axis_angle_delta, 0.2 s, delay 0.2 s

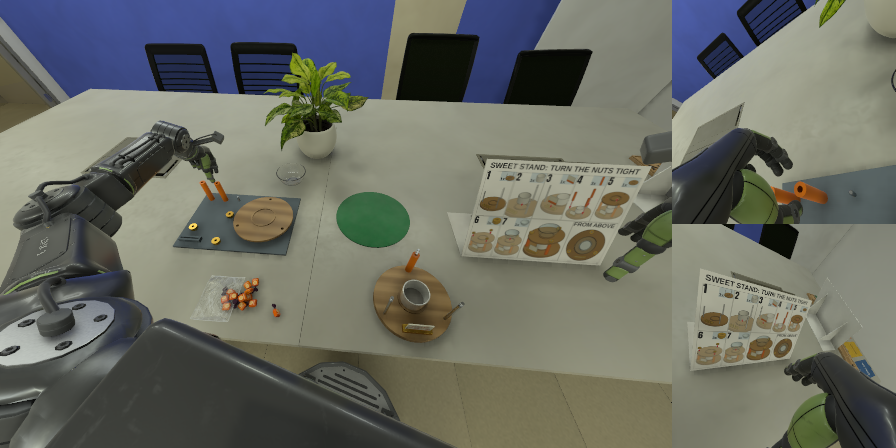R 419 -321 335, -1 0 -100, 87 -50 -1, 96, tips 15 -12 123, 21 106 124, 4 106 125, -13 107 122, -28 104 102. L 537 647 132, -1 0 -100, -80 -60 1, 36, tips 15 -21 124, 24 -73 125, 7 -72 125, -10 -40 66, -22 -39 60. Base. Head 20 50. Camera 94 28 624, 60 22 -77, 34 -94 0

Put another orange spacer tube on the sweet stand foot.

right position: 0.0 0.0 0.0; thumb: 0.0 0.0 0.0
left position: 0.0 -0.1 -1.2; gripper: 3.4; thumb: 0.1 -0.2 0.0; index: 0.0 0.1 0.0; middle: 0.0 0.0 0.0; ring: 0.0 0.0 0.0; little: 0.0 0.0 0.0
base: 0.0 0.0 0.0
